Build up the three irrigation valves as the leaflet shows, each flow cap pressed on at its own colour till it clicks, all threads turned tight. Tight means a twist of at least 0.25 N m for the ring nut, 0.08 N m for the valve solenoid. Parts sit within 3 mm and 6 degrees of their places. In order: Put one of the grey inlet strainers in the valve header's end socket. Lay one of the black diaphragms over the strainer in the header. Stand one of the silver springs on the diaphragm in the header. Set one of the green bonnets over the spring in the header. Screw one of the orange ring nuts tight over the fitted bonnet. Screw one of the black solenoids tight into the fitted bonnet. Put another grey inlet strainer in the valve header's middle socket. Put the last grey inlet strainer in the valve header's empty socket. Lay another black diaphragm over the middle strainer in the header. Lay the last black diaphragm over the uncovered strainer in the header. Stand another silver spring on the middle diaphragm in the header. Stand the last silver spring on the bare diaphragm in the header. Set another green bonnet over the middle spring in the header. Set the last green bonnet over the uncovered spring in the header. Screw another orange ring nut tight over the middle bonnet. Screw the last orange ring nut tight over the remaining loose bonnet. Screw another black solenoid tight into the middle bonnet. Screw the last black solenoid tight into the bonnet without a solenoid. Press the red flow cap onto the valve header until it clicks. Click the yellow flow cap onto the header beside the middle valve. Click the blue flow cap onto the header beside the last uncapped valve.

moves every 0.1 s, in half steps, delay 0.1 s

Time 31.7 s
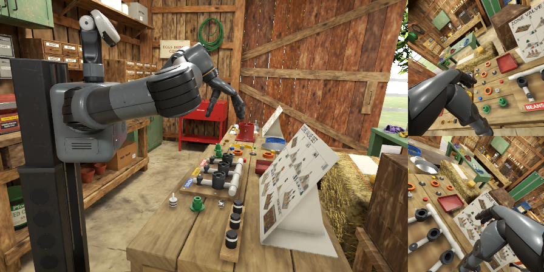C514 R521534463499600500599501513096t517487622i529606624m506607625r482607621e487509371 L502523558501600500401501488096t517513622i529394623m506393625r482393621e414534585

hold
R500494500 L500494500
R500480500e500482500 L500480500e500480500
R500464500e500464500 L500464500e500464500
R498454499e500456500 L498454499e500456500
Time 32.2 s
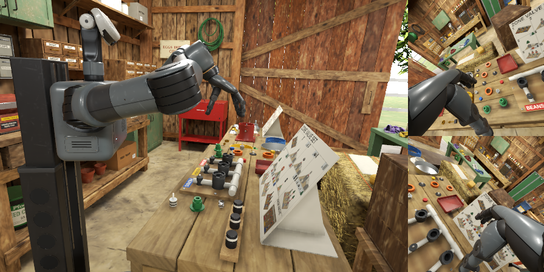C514 R521530464499600500599501513096t517487622i529606624m506607625r482607621e487505371 L502519558501600500401501488096t517513622i529394623m506393625r482393621e414529585

R498454499e500456500 L498454499e500456500
R500460500e500460500 L500460500e500460500
R500474500e501468498 L500474500e498472499
hold
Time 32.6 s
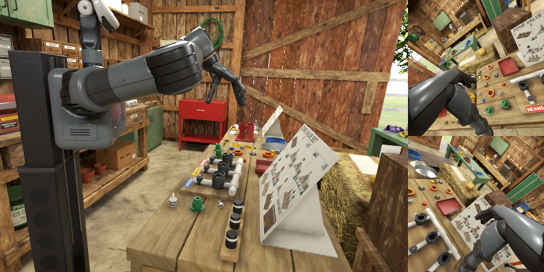C514 R521521463499600500599501513096t517487622i529606623m506607625r482607621e487496371 L502510558501600500401501488096t517513622i529394623m506393625r482393621e414521585

hold
hold
hold
hold
B500500499
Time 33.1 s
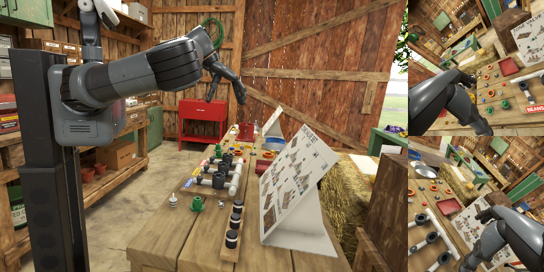C514 R521521463499600500599501513096t517487622i529606623m506607625r482607621e487496371 L502510558501600500401501488096t517513622i529394623m506393625r482393621e414521585

B500500495
B499500488
B499500479
R499500496 L501500496 B499500471
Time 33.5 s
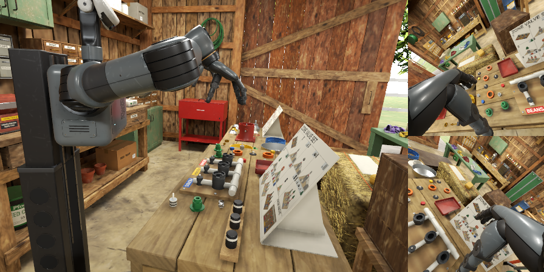C514 R521521458499600500600501509096t517487622i529606623m506607625r482607621e484496368 L506510553501600500400501492096t517513622i529394623m506393625r482393621e418521584

B499500465
B498500459
B498500453
L498498499 B498500447
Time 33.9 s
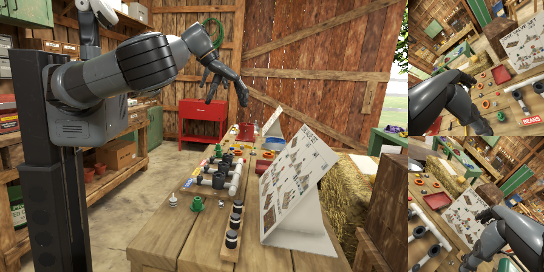C514 R520521444499600500600501497096t517487622i529606623m506607625r482607621e472496358 L516511540501600500400501503096t517513622i529394623m506393625r482393621e433521580

L499498497 B498500442
B497500437
B497500433
R499498497 B497500429
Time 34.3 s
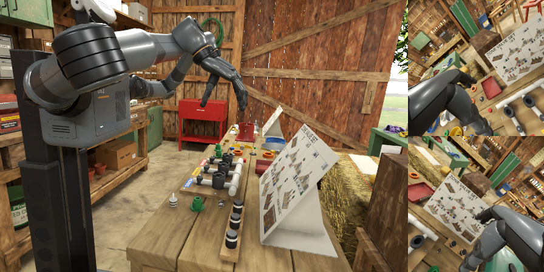C514 R514521420499600500598501478096t517487622i529606623m506607625r482607621e451496345 L528510515501600500402501522096t517513622i529394623m506393625r482393621e455520570

B497500425
L501500498 B497500421
B497500419
B496500418
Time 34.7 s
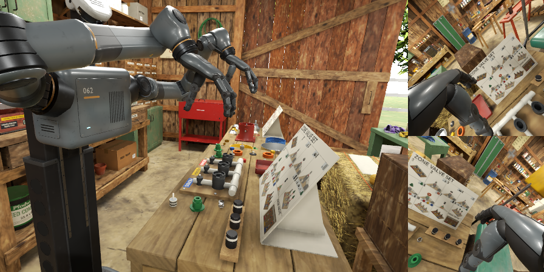C514 R501521393499600500590501456096t517487622i529606623m506607625r482607621e422496334 L538511481500600500410501544096t517513622i529394623m506393625r482393621e479520553

R498500499 B496500417
B496500417
B497500417
B497500418
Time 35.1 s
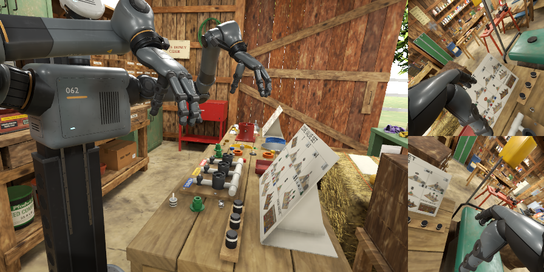C514 R480521368500600501576501435096t517487622i529606623m506607625r482607621e389496331 L538510445500600499424501566096t517513622i529394623m506393625r482393621e500520528

B497500419
B496500421
B496500424
B497500428
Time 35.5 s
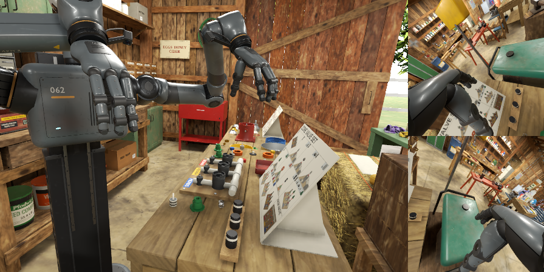C514 R455521350500600501558501418096t517487622i529606623m506607625r482607621e358496336 L530511410500600499442501582096t517513622i529394623m506393625r482393621e513520501

B497500432
L502500501 B497500437
R502500501 B498500442
B498500449
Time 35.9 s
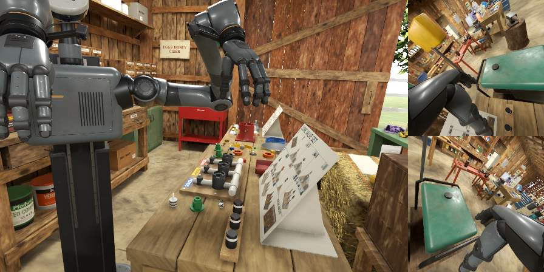C514 R433521340500600501541501409096t517487622i529606623m506607625r482607621e334496346 L517510385500600499460501591096t517513622i529394623m506393625r482393621e518520477

L501500503 B498500454
B498500460
B498500466
R502500501 B499500474
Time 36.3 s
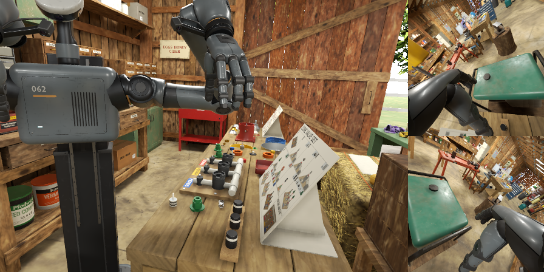C514 R417521336500600501529501404096t517487622i529606623m506607625r482607621e320496354 L507510370500600499472501596096t517513622i529394623m506393625r482393621e519520461

B499500481
R502500501 L502500501 B499500488
R504500501 L503500503
B496500500
